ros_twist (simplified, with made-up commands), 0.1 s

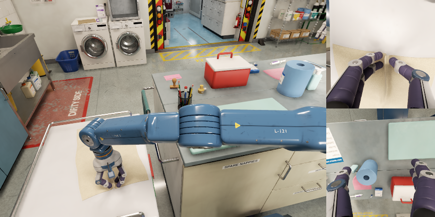R 546 -227 423, 0 0 -100, 0 100 0, 126, tips 0 -75 146, 12 74 147, -12 74 147. L 290 781 53, -10 -9 -99, -19 98 -7, 12, tips 0 27 144, 12 -4 147, -12 -1 146. Camera -136 678 676, 79 -15 -59, -21 -98 -3

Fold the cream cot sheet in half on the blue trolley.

right_twist: {linear: {x: 0.000, y: 0.000, z: 0.000}, angular: {x: 0.00, y: 0.00, z: 0.00}}
right_gripper: {position: 0.126}
right_thumb: {thumb_x: 0.000, thumb_y: 0.000, thumb_z: 0.000}
right_index: {index_x: 0.000, index_y: 0.000, index_z: 0.000}
right_middle: {middle_x: 0.000, middle_y: 0.000, middle_z: 0.000}
left_twist: {linear: {x: 0.000, y: 0.000, z: 0.000}, angular: {x: 0.00, y: 0.00, z: 0.00}}
left_gripper: {position: 0.007}
left_thumb: {thumb_x: 0.000, thumb_y: -0.070, thumb_z: -0.019}
left_index: {index_x: 0.000, index_y: 0.058, index_z: -0.019}
left_middle: {middle_x: 0.000, middle_y: 0.063, middle_z: -0.021}
